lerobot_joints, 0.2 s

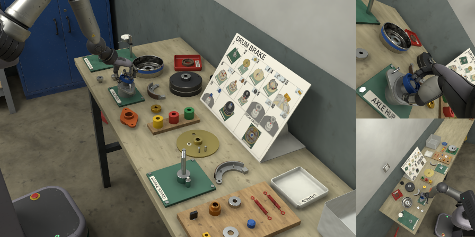R joints 134 -6 2 122 16 27 -1, 481 -140 80, 4 -1 -100, 99 -16 4, 38, tips 13 11 104, 19 62 104, 5 62 103, -8 34 51. Torso joints 835. Base. Camera -152 -1407 898, 47 66 -59, 82 -58 0
{"j1.pos": 133.9, "j2.pos": -5.5, "j3.pos": 1.7, "j4.pos": 121.5, "j5.pos": 16.1, "j6.pos": 26.7, "j7.pos": -1.4, "grip.pos": 47, "thumb_x.pos": 12.7, "thumb_y.pos": 11.3, "thumb_z.pos": 104.4, "index_x.pos": 19.3, "index_y.pos": 61.9, "index_z.pos": 104.0, "middle_x.pos": 4.9, "middle_y.pos": 62.5, "middle_z.pos": 102.9, "ring_x.pos": -8.4, "ring_y.pos": 33.8, "ring_z.pos": 51.3, "t1.pos": 834.7, "forward.pos": 0.0, "left.pos": 0.0, "turn_left.pos": 0.0}

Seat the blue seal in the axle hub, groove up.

{"j1.pos": 134.7, "j2.pos": -5.6, "j3.pos": 1.6, "j4.pos": 121.9, "j5.pos": 16.4, "j6.pos": 24.2, "j7.pos": -1.6, "grip.pos": 70, "thumb_x.pos": 12.7, "thumb_y.pos": 5.7, "thumb_z.pos": 104.4, "index_x.pos": 20.3, "index_y.pos": 74.9, "index_z.pos": 105.0, "middle_x.pos": 4.9, "middle_y.pos": 74.5, "middle_z.pos": 104.9, "ring_x.pos": -8.4, "ring_y.pos": 34.4, "ring_z.pos": 55.3, "t1.pos": 834.0, "forward.pos": 0.0, "left.pos": -0.1, "turn_left.pos": 0.0}
